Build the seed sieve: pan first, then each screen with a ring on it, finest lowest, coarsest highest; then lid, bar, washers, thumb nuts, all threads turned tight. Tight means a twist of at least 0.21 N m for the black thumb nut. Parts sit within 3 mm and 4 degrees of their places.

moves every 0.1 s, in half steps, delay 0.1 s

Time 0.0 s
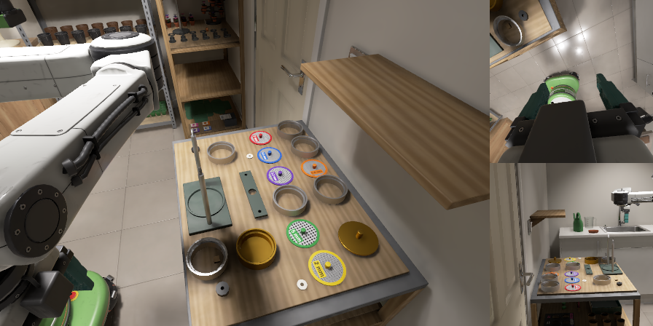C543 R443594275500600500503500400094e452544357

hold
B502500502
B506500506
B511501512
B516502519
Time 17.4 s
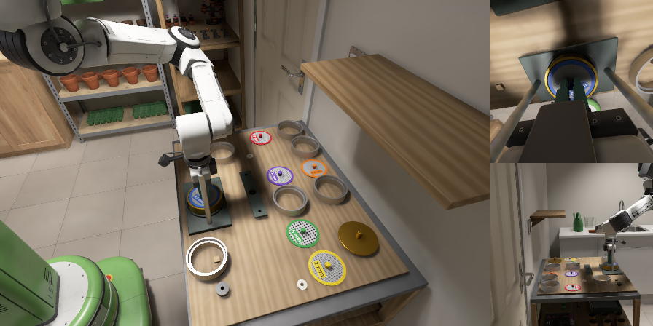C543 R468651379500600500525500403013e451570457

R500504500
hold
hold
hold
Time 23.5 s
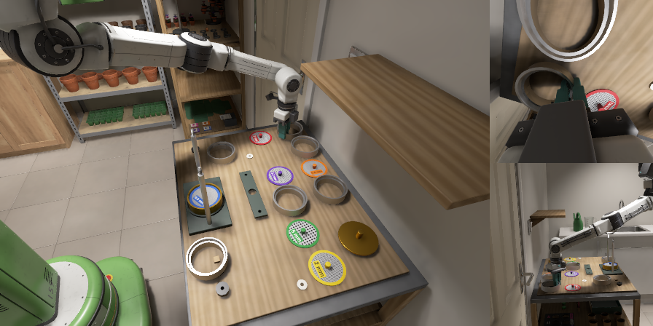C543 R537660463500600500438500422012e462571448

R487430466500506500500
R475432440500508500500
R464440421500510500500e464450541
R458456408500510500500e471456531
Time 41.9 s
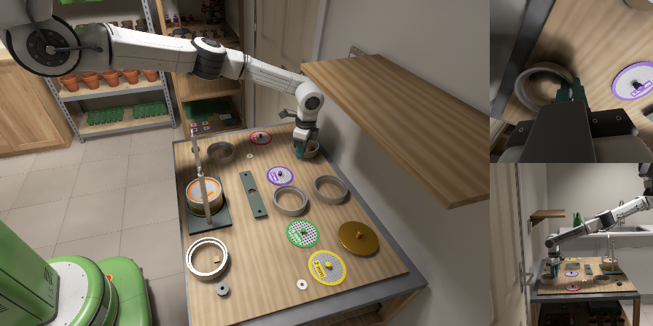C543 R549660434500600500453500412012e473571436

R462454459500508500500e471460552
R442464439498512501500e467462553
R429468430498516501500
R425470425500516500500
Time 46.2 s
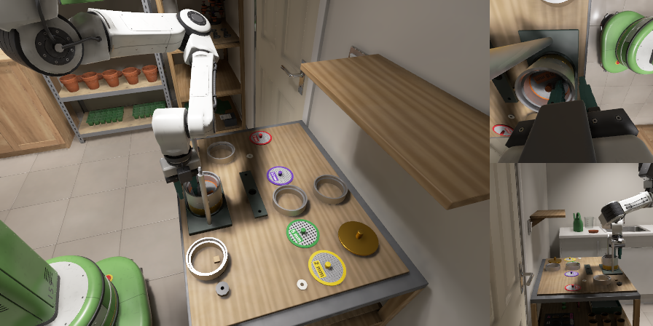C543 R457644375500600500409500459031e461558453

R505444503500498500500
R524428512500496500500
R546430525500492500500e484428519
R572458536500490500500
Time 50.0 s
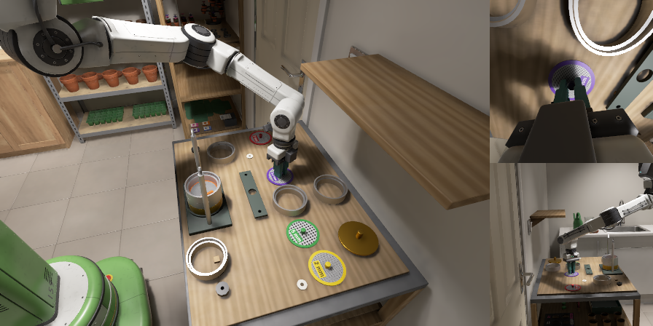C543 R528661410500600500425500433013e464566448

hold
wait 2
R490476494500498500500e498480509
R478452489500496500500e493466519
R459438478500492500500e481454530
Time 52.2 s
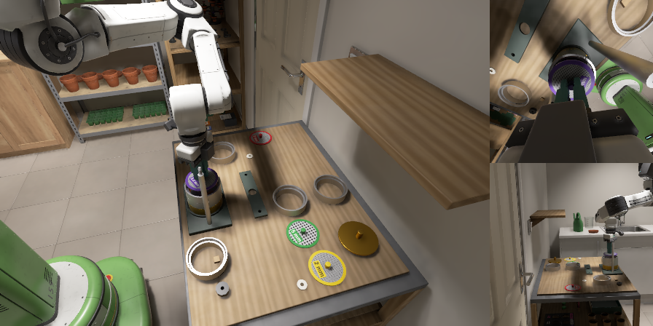C543 R468633380501600500457500410013e456551458

hold
R502512499e503504497
R502522499e503510497
R500526500e501514498
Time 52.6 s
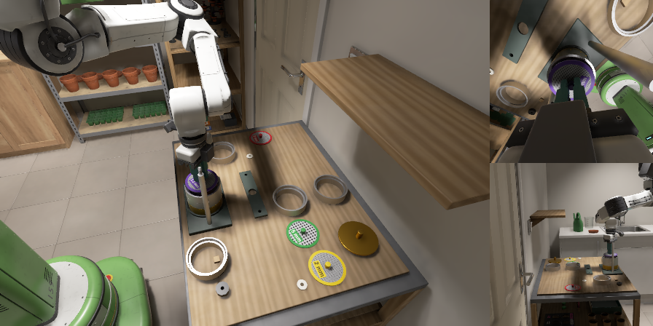C543 R468634379500600500457500410013e457551458

R500520500
R500514500
R500510500500500500520
hold
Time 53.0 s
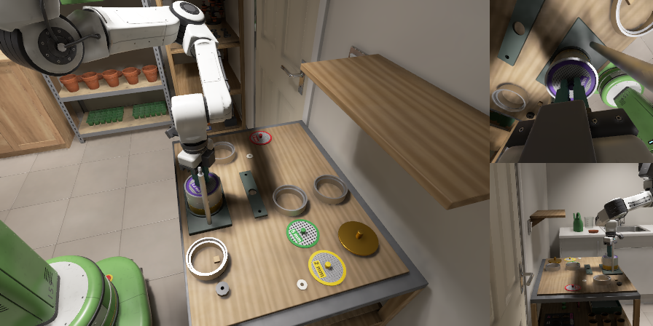C543 R468638379500600500457500410013e457554457

hold
hold
hold
hold
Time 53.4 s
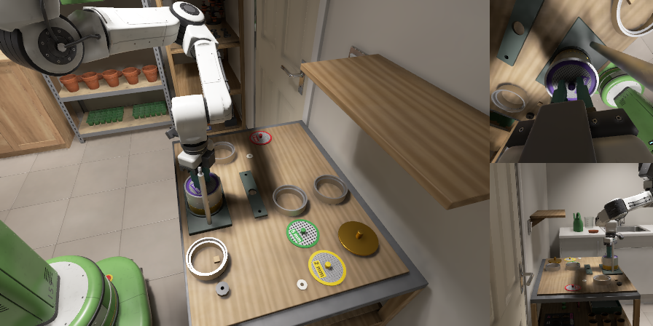C543 R468639379500600500457500410027e457554457

hold
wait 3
R500474500
R500446500
R507424502501498502500
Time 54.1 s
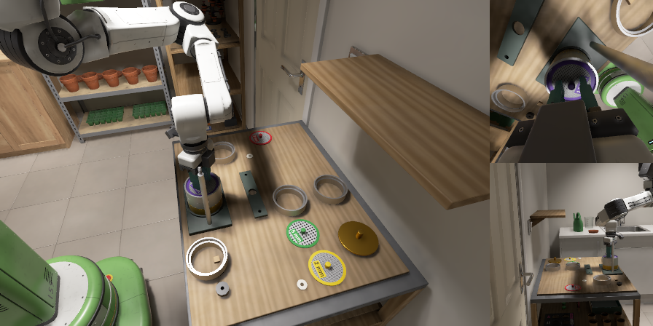C543 R468637379500600500457500410033e457553457

R518418505501494502500e496442509
R546444510500488500500e498454507
R575480517500484500500e502480499
R591518521500482500500e505512496
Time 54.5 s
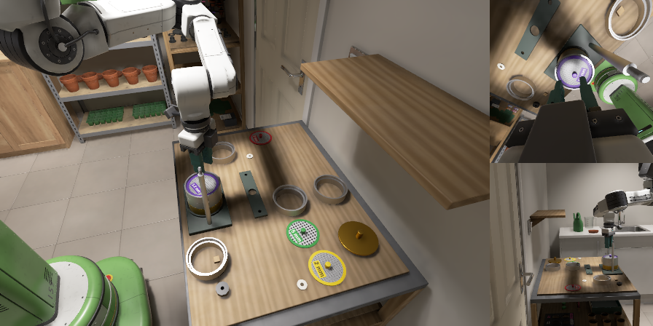C543 R472622380500600500461500408033e456543459

R591544521500482500500e511528493
R586560520500482500500e517538485
R584564520500480500500
R584560520500480500500
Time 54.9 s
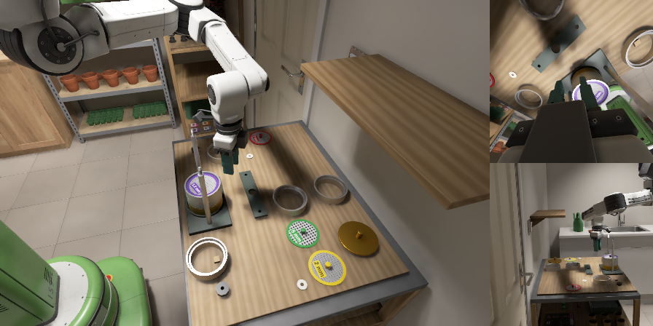C543 R493631385499600500475500403033e460550456

R589556521499482498500
R593550520501482498500e526534472
R595544521501482498500e530528467
R597536521499482498500e533526462
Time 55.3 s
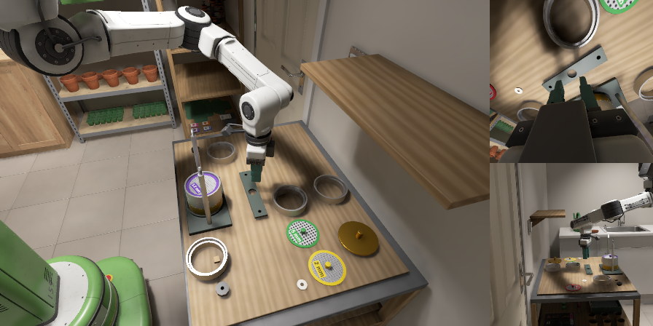C543 R510642389499600500487500401033e463556452

R600530522499480498500e532524460
R602522524500480500500e537522453
R604512523500482500500e539518448
R604504525501482498500e544516440
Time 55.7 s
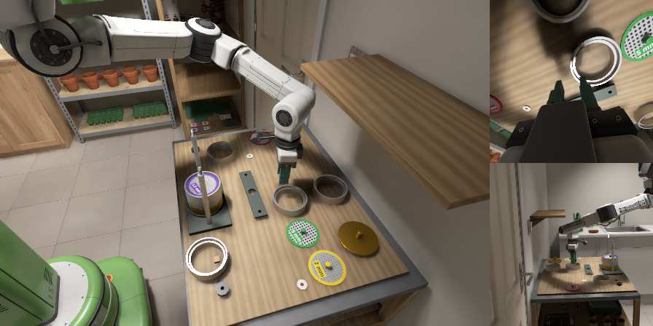C543 R533649395499600499503499400033e473562440

R604502523501482498500e545514431
R600500522501482498500e547512423
R590504519499484498500e547514414
R573510515499488498500
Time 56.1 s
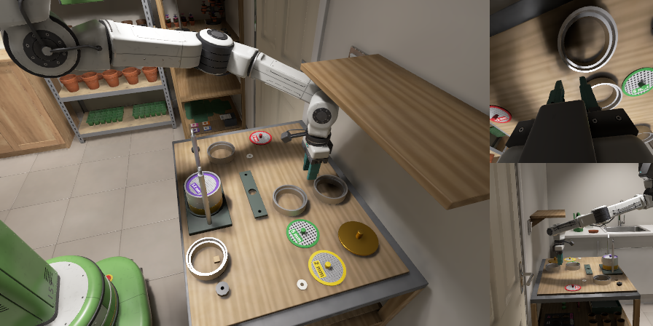C543 R552649399499600500514500401033e480565428

R551518511501494498500
R526514505
hold
hold
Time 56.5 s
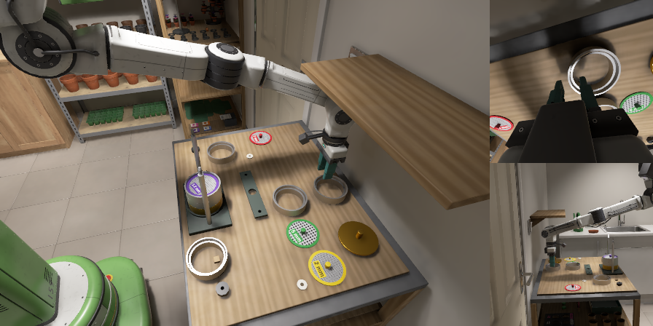C543 R563652402500600500520500402033e486568413

R500500500500498500500
hold
R499500498500500500500
hold
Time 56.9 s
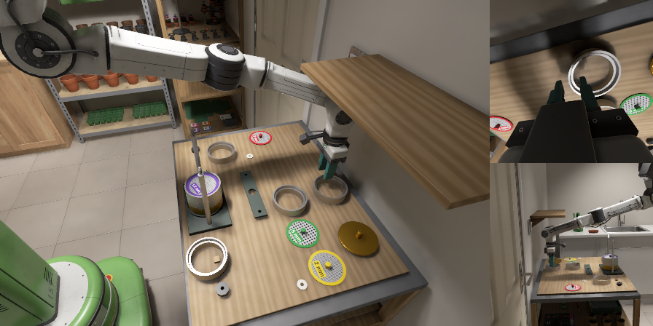C543 R563652402500600500520500402033e486568413

R500498500
hold
R500496500
hold
hold
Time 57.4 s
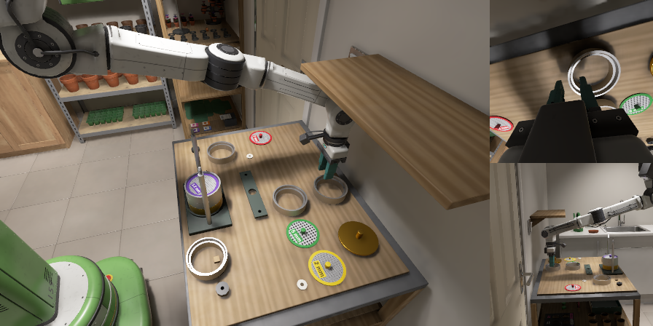C543 R563652401500600500520500402033e486568413

hold
R500514500
R501528502
R498534501
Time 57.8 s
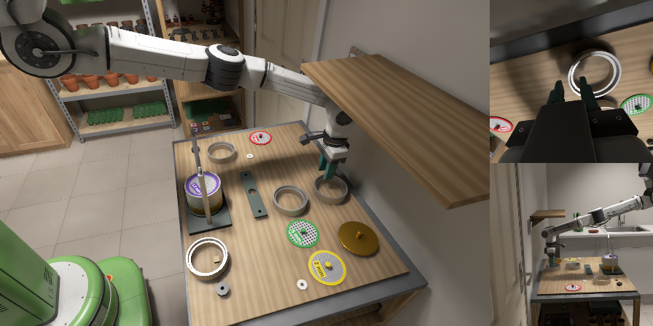C543 R563655402500600500520500402033e486570411

R498530501
R500524500
R499516498
R500506500
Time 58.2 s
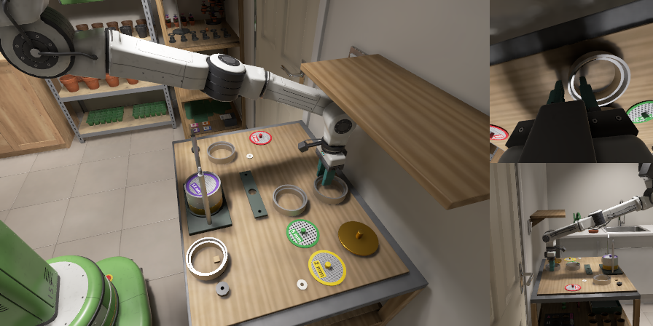C543 R563660402500600500520500402033e486573407

hold
hold
R500498500500500500468
hold
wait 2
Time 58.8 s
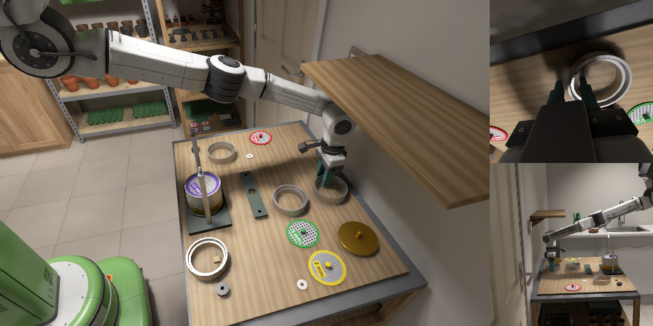C543 R563660402500600500520500402033e486573407

hold
hold
hold
hold
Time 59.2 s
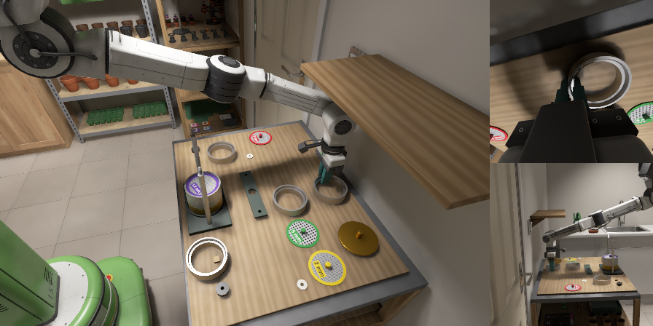C543 R563660402500600500520500402012e486573407

hold
hold
R496474499500504500500
R489448499500510500500
R470436498500518500500
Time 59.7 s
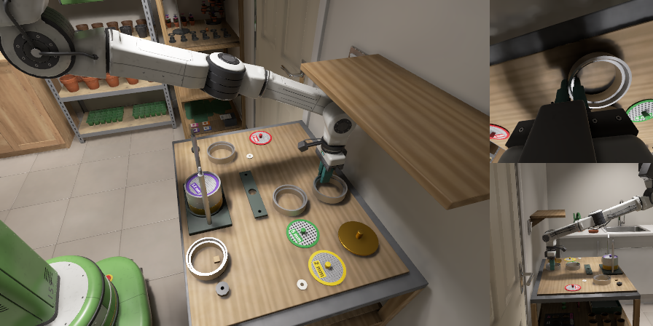C543 R563657402500600500518500402012e486572409

R449444495500526500500e471458597
R430456494500534500500e461462598
R417470492498538501500e456472589
R408486490499538502500e453482577
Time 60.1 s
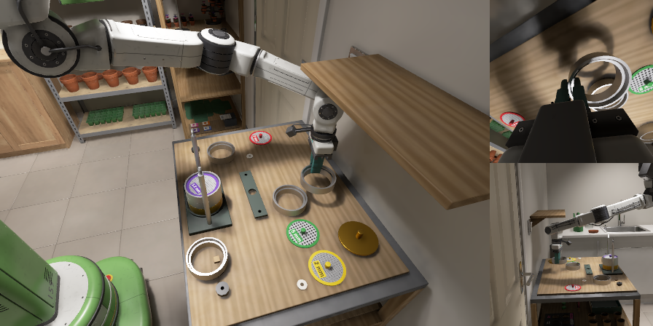C543 R552647401501600501498501400012e480563429

R406492491499538502500e454486567
R406494491498538501500e454488560
R406492491498540501500e453486556
R408486490499540502500e458482549
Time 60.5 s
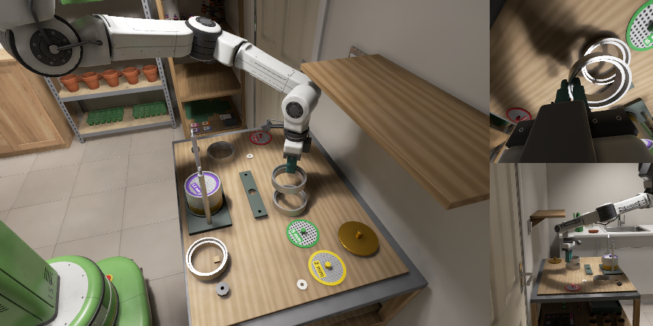C543 R532645399501600500470501404012e470560444

R410480490499538502500e462478542
R414470489499538502500e463472539
R416460490500540500500e465464537
R419456485500540500500
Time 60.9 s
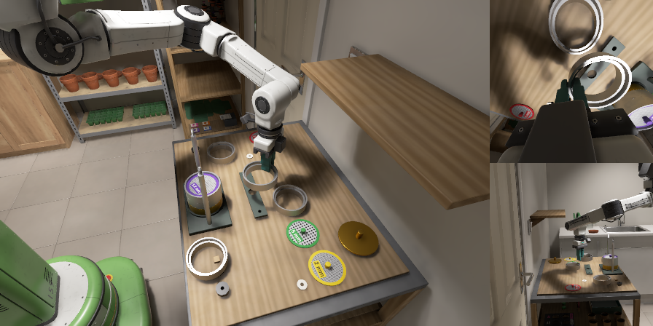C543 R514640397500600500445500417012e462555453

R420454481499540502500
R420460474499538502500
R419468470501538502500e485470514
R418478465500538500500e493476506
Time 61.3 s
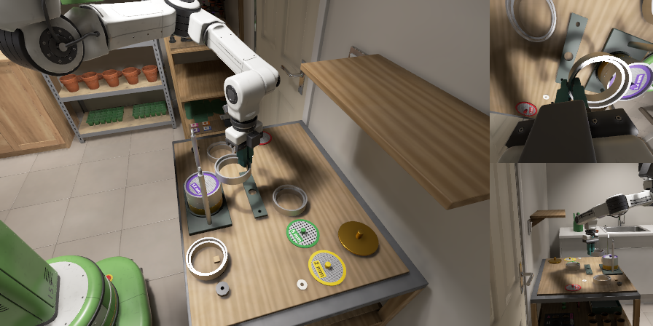C543 R497632393500600500424500435012e455548459

R419484462499538502500e499482502
R430496465499530502500
R444510472500522500500
R466512480500512500500
